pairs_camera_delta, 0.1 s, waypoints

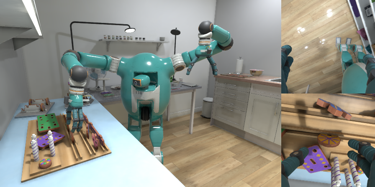R -309 143 745, -18 97 14, 66 23 -71, 72, tips 0 -45 146, 12 44 147, -12 44 147. L 341 -118 923, 0 97 25, -100 -1 3, 126, tips 0 75 145, 12 -74 147, -12 -74 147. Base. Camera 414, 0 -97 -25

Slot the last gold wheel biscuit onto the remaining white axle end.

R: position x=-1 y=+7 z=+3 rotation rx=-0.5 ry=+0.8 rz=-0.1 grip=+1 thumb thumb_x=+0 thumb_y=+0 thumb_z=+0 index index_x=+0 index_y=+0 index_z=+0 middle middle_x=+0 middle_y=+0 middle_z=+0 | L: position x=-1 y=+0 z=+0 | base forward=+0 left=+0 turn_left=+0.0
